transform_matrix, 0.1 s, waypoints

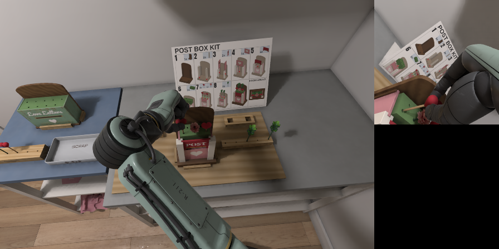R 609 92 1060, 9 -49 -87, 94 -26 24, 0, tips 19 42 148, 22 68 150, 8 54 76, -13 51 67. Base. Camera 283 143 1506, 56 -12 -82, -28 -96 -5
matrix: 0.338 0.937 0.087 0.609 0.835 -0.256 -0.487 0.092 -0.434 0.237 -0.869 1.060; gripper: 0.000; thumb: 0.019 0.042 0.148; index: 0.022 0.068 0.150; middle: 0.008 0.054 0.076; ring: -0.013 0.051 0.067
base: 0.000 0.000 0.000

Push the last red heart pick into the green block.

matrix: 0.338 0.937 0.086 0.611 0.835 -0.256 -0.487 0.088 -0.434 0.236 -0.869 1.056; thumb: 0.020 0.051 0.146; index: 0.022 0.060 0.148
